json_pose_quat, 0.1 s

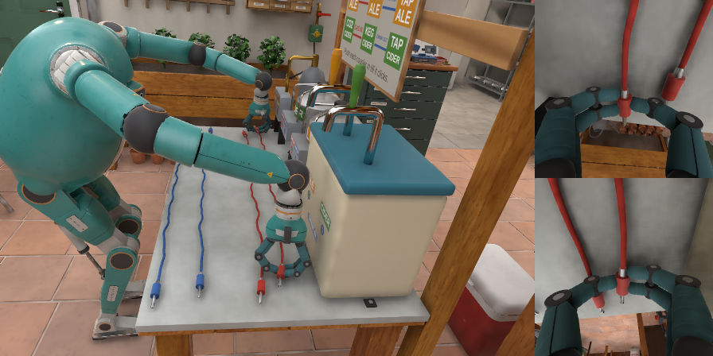R 498 -631 770, -5 -19 -98, 97 -26 0, 11, tips 0 -16 129, 12 12 130, -12 11 130. L 622 196 771, 0 21 -98, -100 0 0, 11, tips 0 15 129, 12 -13 130, -12 -12 130. Base. Camera 277 -1194 1359, 25 83 -49, 97 -24 8
{"right": {"position": [0.498, -0.631, 0.770], "rotation": [0.060, 0.790, 0.605, -0.079], "gripper": 0.011, "thumb": [0.000, -0.016, 0.129], "index": [0.012, 0.012, 0.130], "middle": [-0.012, 0.011, 0.130]}, "left": {"position": [0.622, 0.196, 0.771], "rotation": [0.075, -0.705, 0.702, 0.072], "gripper": 0.011, "thumb": [0.000, 0.015, 0.129], "index": [0.012, -0.013, 0.130], "middle": [-0.012, -0.012, 0.130]}, "base": [0.000, 0.000, 0.000]}

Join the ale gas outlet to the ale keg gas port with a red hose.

{"right": {"position": [0.497, -0.619, 0.793], "rotation": [0.062, 0.774, 0.626, -0.078], "gripper": 0.000, "thumb": [0.000, 0.002, 0.118], "index": [0.012, -0.003, 0.122], "middle": [-0.012, -0.003, 0.122]}, "left": {"position": [0.619, 0.197, 0.789], "rotation": [0.077, -0.687, 0.719, 0.071], "gripper": 0.000, "thumb": [0.000, 0.004, 0.122], "index": [0.012, -0.002, 0.125], "middle": [-0.012, -0.002, 0.125]}}
